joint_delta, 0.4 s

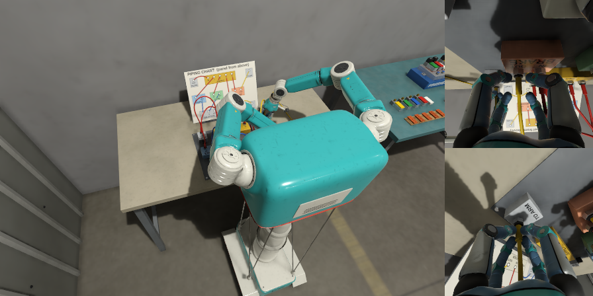R joints 84 38 -104 79 99 -43 -39, 535 -133 74, 14 22 -96, -9 97 21, 13, tips 0 -14 121, 12 0 122, 0 12 122, -14 0 122. L joints 92 -1 -111 91 43 -78 84, 416 -59 72, 70 1 -72, -49 73 -47, 37, tips 0 24 123, 24 0 123, 0 -26 123, -26 0 123. Torso joints 555. Base. Camera -358 424 1075, 58 -20 -79, -31 -95 1

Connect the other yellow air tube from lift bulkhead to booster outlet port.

R500500500500500500500526t500488502i515500500m500514501r488500502 L500500500500500500500503t500503500i503500500m500499500r499500500 B500500500
